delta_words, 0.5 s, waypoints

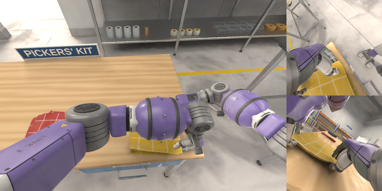R 138 557 331, -50 86 -3, -86 -50 -6, 25, tips 15 27 124, 21 67 125, 4 66 125, -12 65 121. L 149 557 170, -50 87 -3, -87 -50 -6, 26, tips 14 -26 124, 21 -66 125, 4 -67 125, -13 -66 122. Base. Head -5 52. Camera 1382, 0 79 62, 100 0 0

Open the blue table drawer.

R right 16 up 9 away 1 tipright 1 close 1t500500500i501499500m500501500r500502500 L right 16 up 9 away 1 tipright 1 close 1t501499500i500499500m500500501r500499500 B500500500 E499500
